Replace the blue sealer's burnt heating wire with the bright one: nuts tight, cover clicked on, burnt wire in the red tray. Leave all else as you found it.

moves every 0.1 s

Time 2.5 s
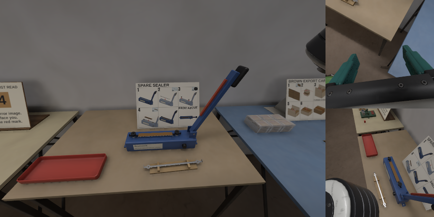C533 R608579271471578556574482564094e570503291

hold
B501502500
B502509500
B503517500
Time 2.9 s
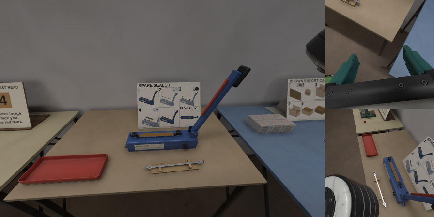C533 R608579271471578556574482564094e571503291

B505525500
B508533500
B509541500
B510548500
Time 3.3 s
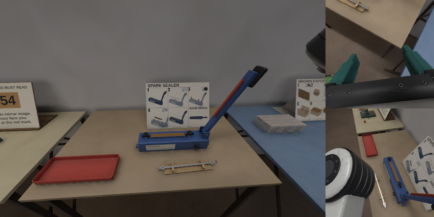C533 R608579271471578556574482564094e573503291

B512554499
B513558499
B514562500
B514565500
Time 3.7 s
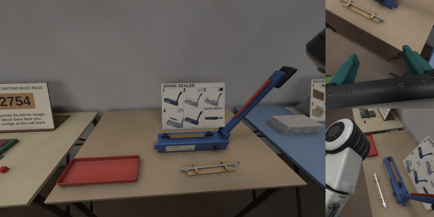C533 R608579271471578556574482564094e574503291

B514567500
B515568500
B515567500
B514565500
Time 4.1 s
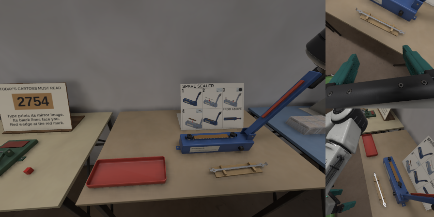C533 R608579271471578556574482564094e574502291

B513562500
B513557500
B512552499
B510547499
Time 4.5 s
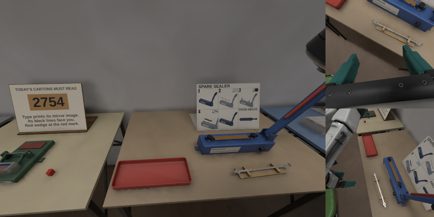C533 R608579271471578556574482564094e572502291

B508540500
B507532500
B506523500
B503515500
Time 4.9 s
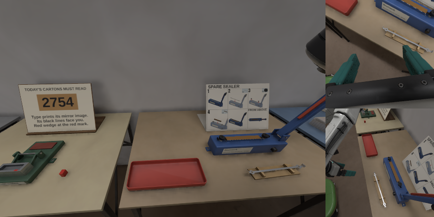C533 R608579271471578556574482564094e571502291

B501507500
hold
hold
hold
hold
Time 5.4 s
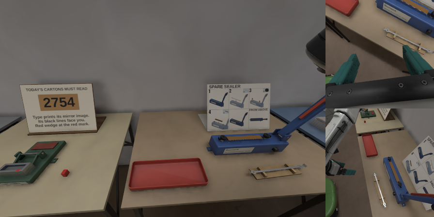C533 R608579271471578556574482564094e570503291

R500500500500499499500
R500502500499496498500
R500505500497491495500
R501507500496486493500e490505504
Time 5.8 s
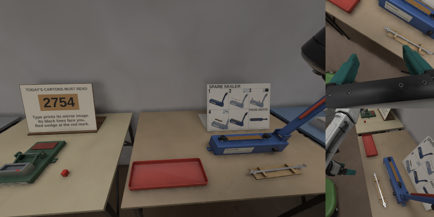C533 R608580271470580552569480569094e568504292

R501509499495481490500e487506505
R502510499494475488500e483509506
R503512500493470486500e479512507
R506512502492465485500e475515508
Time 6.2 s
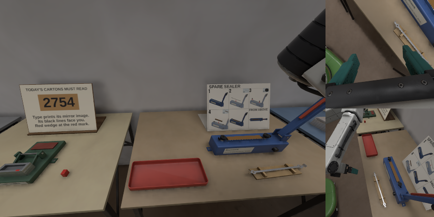C533 R609585271469589534537478590094e562507294

R508511503491460484500e472516507
R511510506490455484500e468519507
R513508509490451484500e467519505
R515505514489447484500e464519503
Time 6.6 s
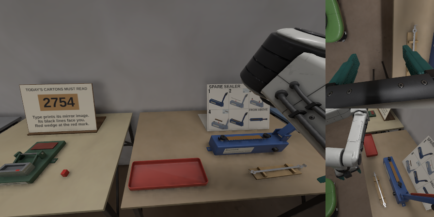C533 R613589273479598504470490595094e549515297

R516502520488444485500e460522502
R516499527486443486500e460524500
R515496533485442487500e460522497
R513494540483441488500e460521494
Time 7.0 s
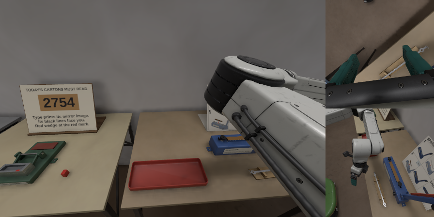C533 R620589284509597478410517539094e533524297

R509491547482441489500e461521492
R503489553481443489500e464523491
R498488556480446489500e463523489
R492489558479449489500e467522488
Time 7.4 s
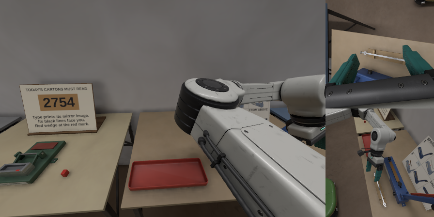C533 R622585306545585475417530453094e517533293

R486489557480452490500e469518487
R481490555481457490500e473517488
R478491551482462490500e477516488
R476493545484467490500e479515488
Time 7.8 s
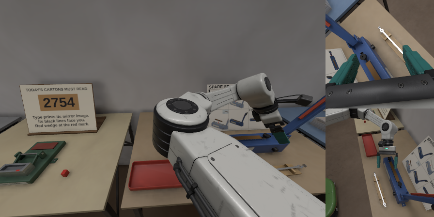C533 R614581330569571489468517407094e506541288

R477494538487473492500e483512489
R480495531489479493500e487507491
R485496523492484494500e491506494
R490498514495490497500
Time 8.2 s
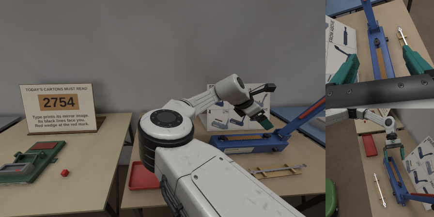C533 R606578343578562502502502400094e500544284

R495499506498495499500
hold
hold
R500501500500501500460
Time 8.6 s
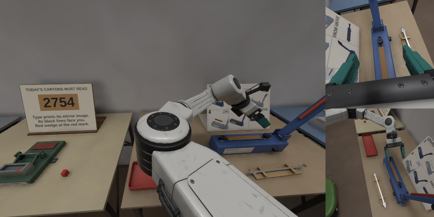C533 R604578345579562505506500400094e500545284

R501512500500500500460
R503525500500500500460
R504540501
R504549502e507529500
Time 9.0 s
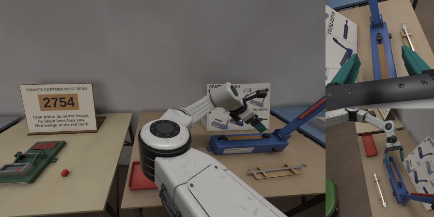C533 R605588345579562504506500400085e501551284

R504550501501500500460e506528498
R503544501501500500464
R502535501
R501525500
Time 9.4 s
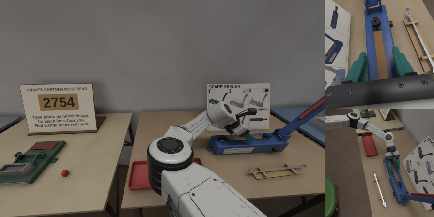C533 R607607346579561504505500400049e504563283

R500513500
hold
hold
hold
hold
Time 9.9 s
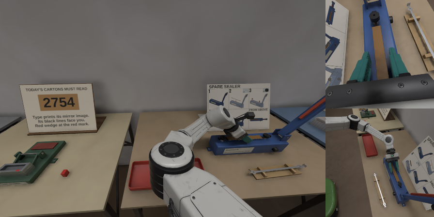C533 R607611346579562505506500400040e505565283

hold
hold
R499499500
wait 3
R500499499500500500460
hold
R500500500
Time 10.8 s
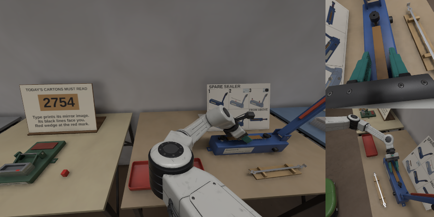C533 R606610346579562505506500400040e504565283

hold
hold
hold
hold
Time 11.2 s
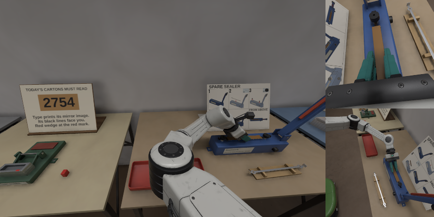C533 R606611346579562504505500400021e504565283

hold
R500497500
R501494500
R501487500
R500483499
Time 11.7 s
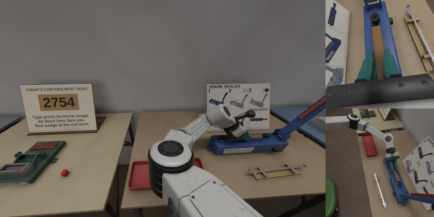C533 R607608346579562505506500400021e504564283

R493479500
R480475502e486484495
R466479503e481486491
R454491505e478496485
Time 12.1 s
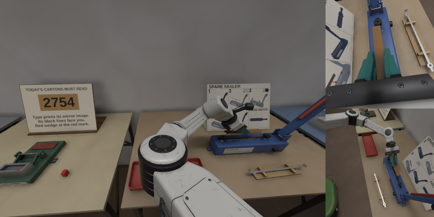C533 R599599347578562505506501400021e499558281

R448500506e479505482
R446501506e480505481
R445501506e482501483
R445502506e485501485
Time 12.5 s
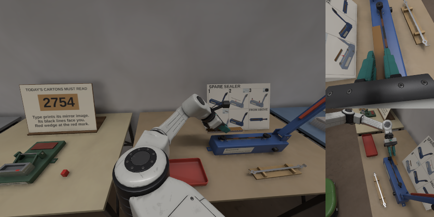C533 R576599349579561505506501400021e490559273

R446502505e487500487
R446502505e489500488
R445502506e492500491
R446502506e495500495
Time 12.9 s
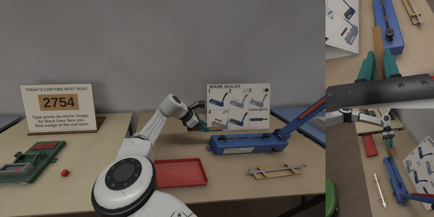C533 R552600352579561505506500400021e485560268

R449507506e498500497
R452517505
R464531504
R481544502
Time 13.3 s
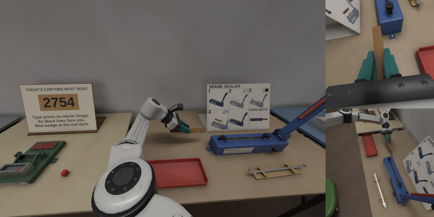C533 R532607354579561505506501400021e486563268

R494548501
R499544500
R501532500e510513504
R501521500
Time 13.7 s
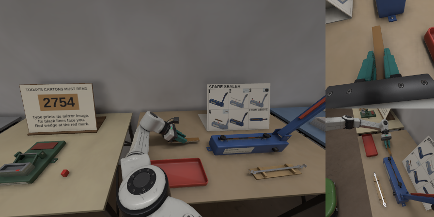C533 R531625354579561504505500400021e492571270

R500510500
R500504500
hold
hold
R501500500500500500519
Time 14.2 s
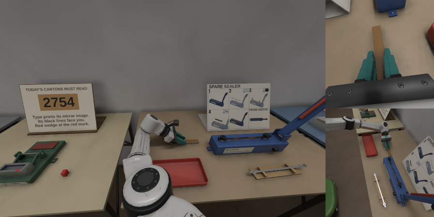C533 R531628354579562505506500400021e493572271

hold
hold
hold
hold
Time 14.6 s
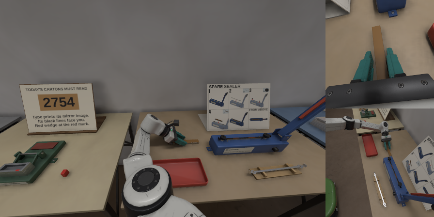C533 R531628354579562505506500400035e493573271

hold
R500497499
R503488499500503501500
R508477498501508502500
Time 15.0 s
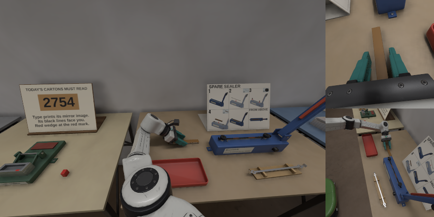C533 R531626354578562503504500400040e493571271

R522471495503521506500
R534470491505535509500
R542469491506543511500e542462541
R541469491506544512500
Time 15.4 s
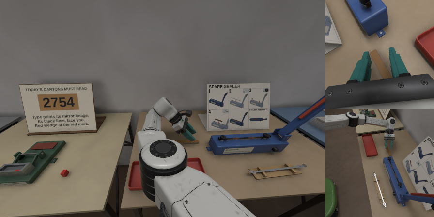C533 R544614351566571476461505408040e503559283

R541470492507544511500
R543474493508544509500
R546479495510544506500
R548486496512544502500e545476516
